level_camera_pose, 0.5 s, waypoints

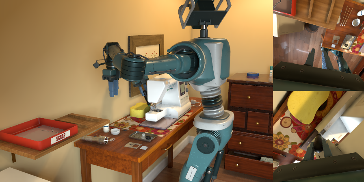R 54 431 1913, 33 94 -1, 84 -29 46, 25. L -112 287 1286, 0 100 1, 48 0 88, 24. Base. Camera 1382, 0 21 98, 100 2 0
R514608728533594499584471546025 L472572572500600501548500588024 B500500500

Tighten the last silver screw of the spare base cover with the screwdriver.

R514609728533594499527491596000 L472572572500600501548500588025 B499500500
